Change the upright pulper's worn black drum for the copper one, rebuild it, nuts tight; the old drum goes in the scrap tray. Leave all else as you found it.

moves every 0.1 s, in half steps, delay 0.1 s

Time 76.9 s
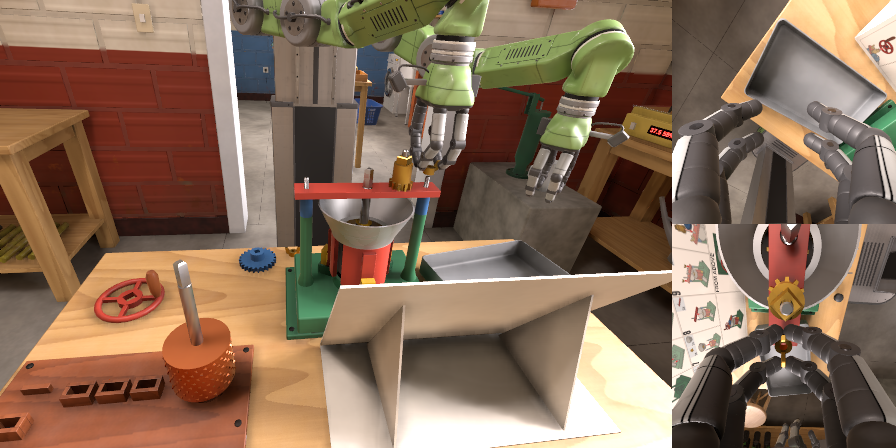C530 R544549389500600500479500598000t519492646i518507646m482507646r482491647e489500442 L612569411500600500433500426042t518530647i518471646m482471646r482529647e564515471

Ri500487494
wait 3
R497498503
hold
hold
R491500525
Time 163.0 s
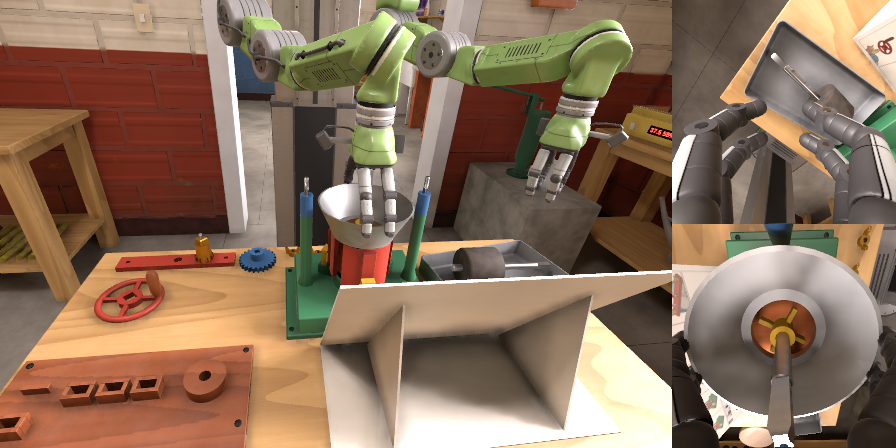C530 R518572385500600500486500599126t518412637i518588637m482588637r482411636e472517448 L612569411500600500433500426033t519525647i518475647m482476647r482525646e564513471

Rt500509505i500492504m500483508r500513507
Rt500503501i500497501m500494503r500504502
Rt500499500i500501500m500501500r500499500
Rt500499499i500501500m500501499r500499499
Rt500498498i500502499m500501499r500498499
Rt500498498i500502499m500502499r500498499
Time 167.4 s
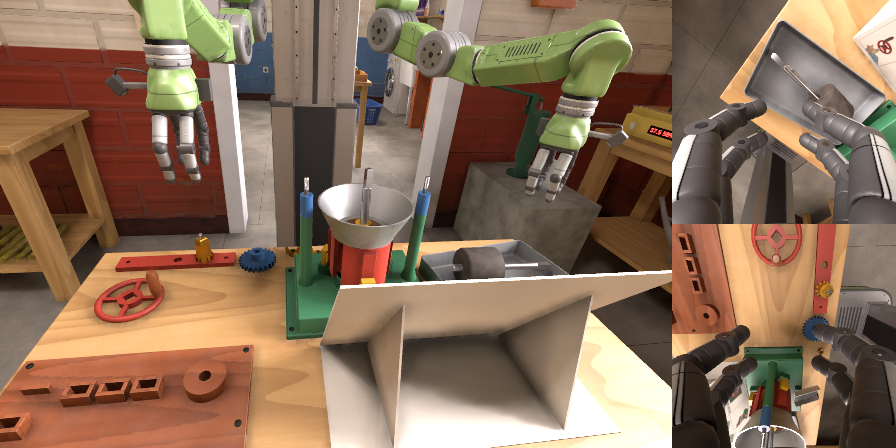C530 R441556385501600500486500599059t519461647i518536647m482537647r482463647e443511460 L612569411500600500433500426033t519525647i518475647m482476647r482525646e564513471

R437570546t500501500i500499500m500499500r500501500
R446576550t500508500i500494499m500494499r500506499
R455580554t500502501i500505501m500505501r500495501
R461582552t500501500
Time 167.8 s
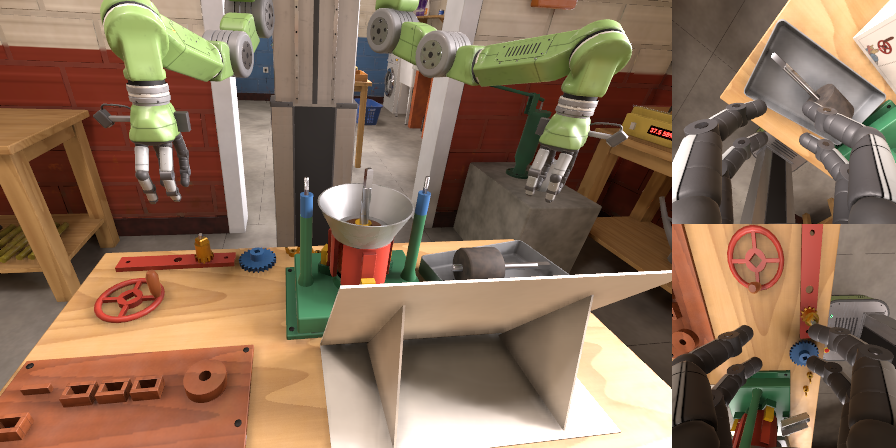C530 R428572395501600500486500599050t519465646i518530646m482531646r482469646e440519469 L612569411500600500433500426033t519525647i518475647m482476647r482525646e564513471

R466586547
R471590542
R477592534
R484592526i500501500m500501500
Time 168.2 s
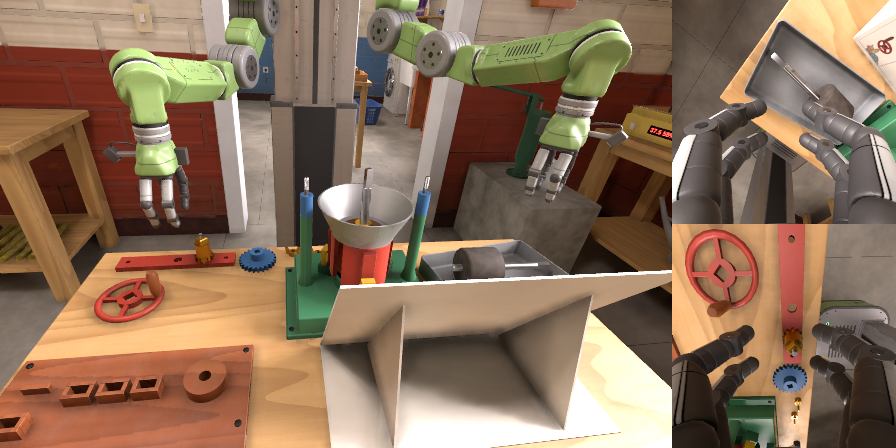C530 R421591405500600500486500599055t519464646i518535647m482535647r482465647e441527478 L612569411500600500433500426033t519525647i518475647m482476647r482525646e564513471

R489582515
R494568508
R497540505
hold
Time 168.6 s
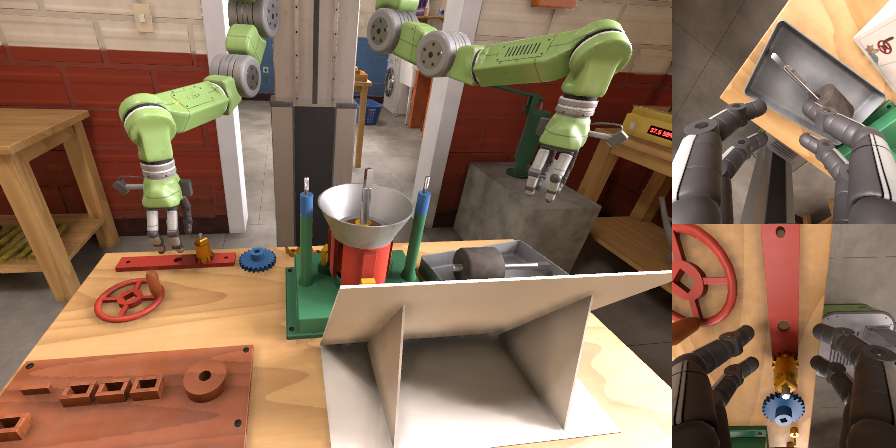C530 R419608407500600500486500599055t519464646i518536647m482536647r482465647e441532480 L612569411500600500433500426033t519525647i518475647m482476647r482525646e564513471

hold
hold
hold
hold
R500500500
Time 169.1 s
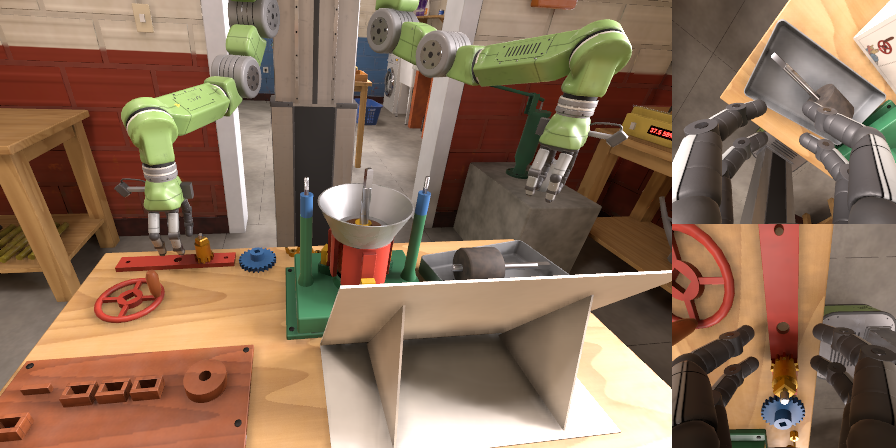C530 R419608408500600500486500599055t519464646i518536647m482536647r482465647e441533480 L612569411500600500433500426033t519525647i518475647m482476647r482525646e564513471

hold
hold
R500498502
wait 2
R500518500
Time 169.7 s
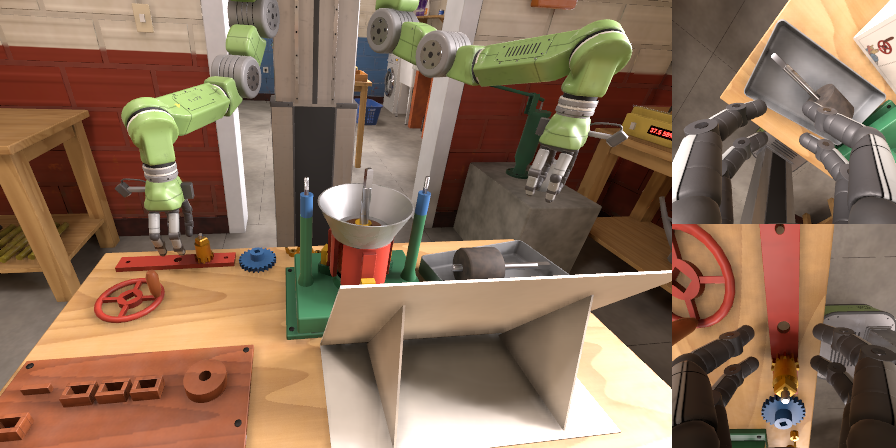C530 R419608407500600500486500599055t519464646i518536647m482536647r482465647e441533480 L612569411500600500433500426033t519525647i518475647m482476647r482525646e564513471

R500536500500498500500
R498544500
R498542500
R499536502
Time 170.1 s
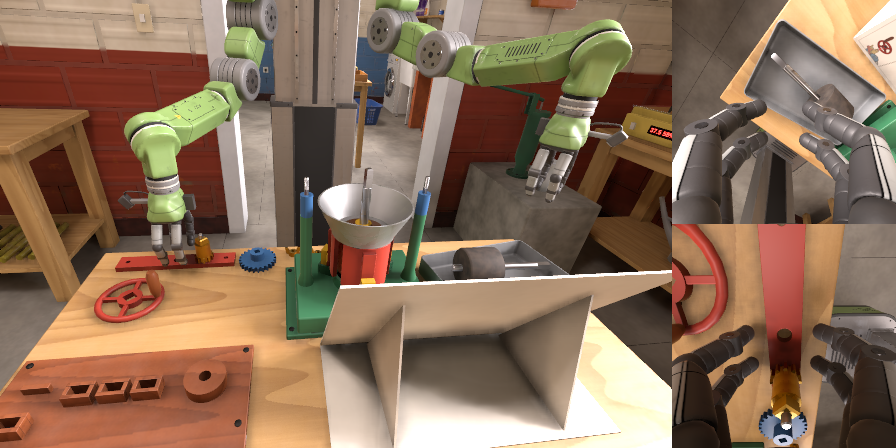C530 R419616407500600500485500599055t519464646i518536647m482536647r482465647e441534479 L612569411500600500433500426033t519525647i518475647m482476647r482525646e564513471

R500526502
R501514504
hold
hold
